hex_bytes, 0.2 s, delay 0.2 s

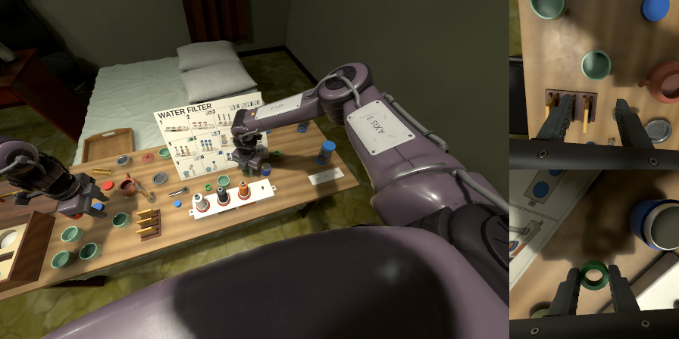R -29 665 420, 0 100 0, 90 0 -45, 31. L -493 552 210, 0 100 0, -31 0 95, 47. Base. Camera 1483, 0 84 54, 100 0 0

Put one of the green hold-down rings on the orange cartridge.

6F686F6207F97EEA10C7880080080080080080091D800800800
